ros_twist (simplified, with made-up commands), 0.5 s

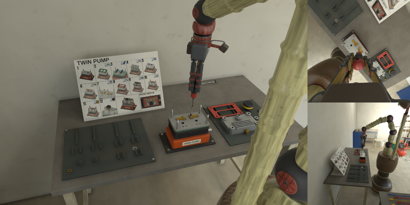R 502 128 1086, 1 0 -100, 88 -47 1, 32. Base. Camera -275 417 1582, 80 -12 -59, -15 -99 0

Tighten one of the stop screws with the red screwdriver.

twist: {linear: {x: 0.011, y: -0.005, z: 0.000}, angular: {x: -0.02, y: 0.00, z: 2.12}}
gripper: {position: 0.022}
cmd_vel: {linear: {x: 0.000, y: 0.000}, angular: {z: 0.000}}
